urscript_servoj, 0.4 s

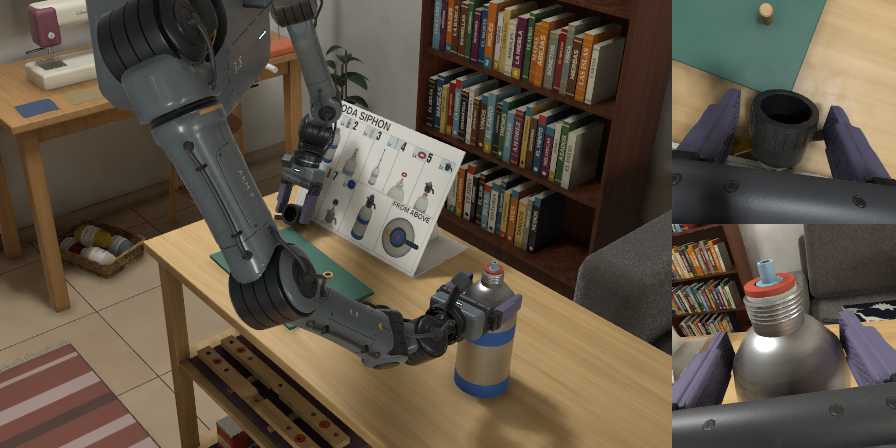R joints 27 16 -85 58 23 26 -136, 481 79 982, 52 85 -7, 85 -52 0, 91. L joints -10 65 -62 55 -34 26 127, 8 561 821, -20 -36 -91, -84 54 -2, 72. Torso joints 677. Base. Camera 438 -1180 1847, -16 85 -51, 98 18 0
servoj([0.4766, 0.2806, -1.4878, 1.0182, 0.4048, 0.4624, -2.3813]) # right
rq_move(9) # right
servoj([-0.1825, 1.1266, -1.0789, 0.9522, -0.5906, 0.4534, 2.2154]) # left
rq_move(59) # left
set_torso([0.677])
set_base([0.000, 0.000, 0.0000])

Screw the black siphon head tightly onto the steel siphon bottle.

servoj([0.4767, 0.2806, -1.4880, 1.0183, 0.4047, 0.4615, -2.3819]) # right
rq_move(36) # right
servoj([-0.1808, 1.1236, -1.0794, 0.9488, -0.5917, 0.4531, 2.2141]) # left
rq_move(167) # left
